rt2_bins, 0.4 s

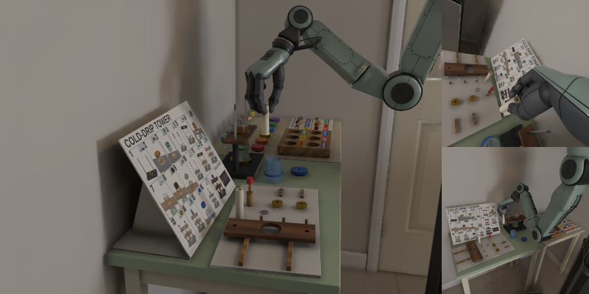R 514 -211 259, 1 0 -100, 98 20 1, 9, tips 20 43 148, 31 71 149, 8 71 149, -13 52 67. Base. Camera 1053 879 529, -33 -89 -30, -94 35 -1

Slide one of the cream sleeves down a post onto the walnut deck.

0 113 60 150 128 127 111 255 127 128 128 128 128 128 128 128 128 128 128 128 128 128 128
